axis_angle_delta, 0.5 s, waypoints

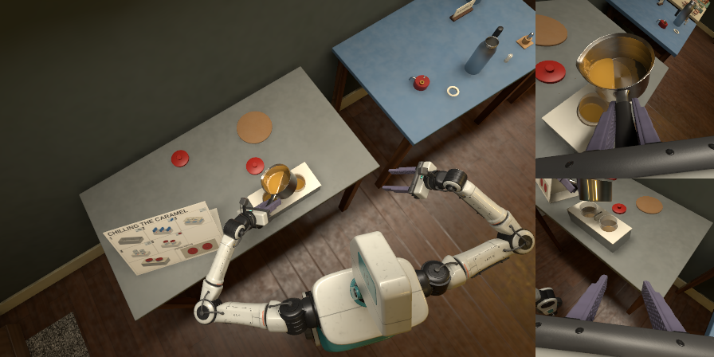R 433 -251 264, 42 52 -75, 78 -63 0, 64. L 489 201 191, 41 -65 -64, -45 -76 47, 27. Base. Camera 84 215 1630, 33 -1 -94, -25 -97 -8

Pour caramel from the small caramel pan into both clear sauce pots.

right position: 0.0 0.0 0.0; rotation: 0.46 -0.24 -0.86 0.4
left position: 3.2 1.3 -0.8; rotation: 0.77 -0.58 -0.28 21.6; gripper: 0.0
base: 0.1 0.0 0.0
